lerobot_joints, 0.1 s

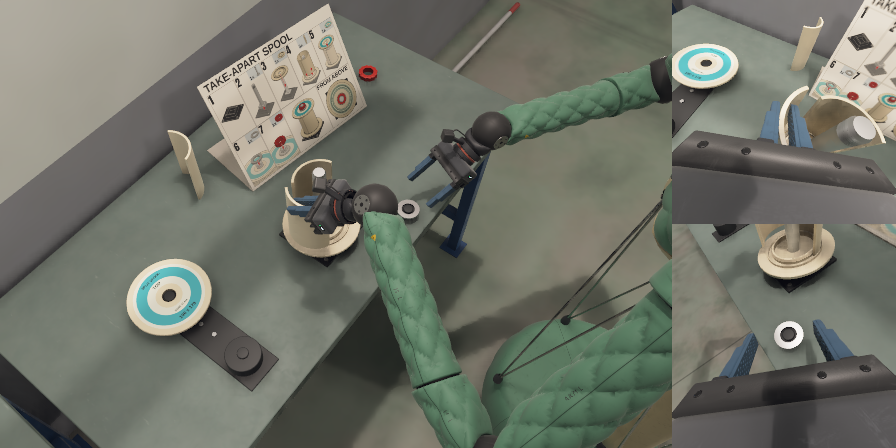R joints 16 32 -52 113 -145 43 -4, 611 43 84, 41 69 -60, 86 -52 0, 78. L joints 15 41 -32 114 0 -62 -127, 788 308 202, 84 10 -53, 11 -99 -1, 13. Torso joints 870. Camera 326 867 1258, 29 -45 -84, -84 -54 -1
{"right_j1.pos": 16.1, "right_j2.pos": 32.0, "right_j3.pos": -52.3, "right_j4.pos": 113.1, "right_j5.pos": -144.5, "right_j6.pos": 42.6, "right_j7.pos": -4.1, "right_grip.pos": 71, "left_j1.pos": 15.3, "left_j2.pos": 41.3, "left_j3.pos": -31.6, "left_j4.pos": 114.3, "left_j5.pos": -0.5, "left_j6.pos": -62.3, "left_j7.pos": -126.6, "left_grip.pos": 12, "t1.pos": 870.1}

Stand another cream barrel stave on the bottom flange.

{"right_j1.pos": 16.0, "right_j2.pos": 32.0, "right_j3.pos": -52.3, "right_j4.pos": 113.1, "right_j5.pos": -144.7, "right_j6.pos": 42.6, "right_j7.pos": -4.0, "right_grip.pos": 71, "left_j1.pos": 15.5, "left_j2.pos": 40.2, "left_j3.pos": -32.3, "left_j4.pos": 114.1, "left_j5.pos": -1.4, "left_j6.pos": -62.8, "left_j7.pos": -126.4, "left_grip.pos": 0, "t1.pos": 871.0}
